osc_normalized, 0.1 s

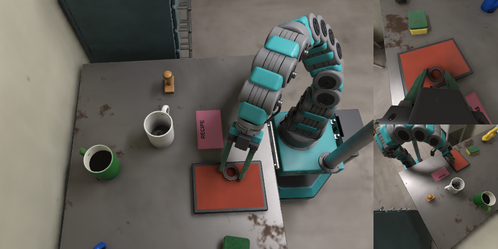R 419 282 915, 26 55 -79, 90 -43 0, 46. Camera 525 500 1727, 1 -41 -91, -100 4 -3

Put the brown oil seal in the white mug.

[0.000, 0.000, 0.000, 0.000, 0.000, 0.000, 0.15]
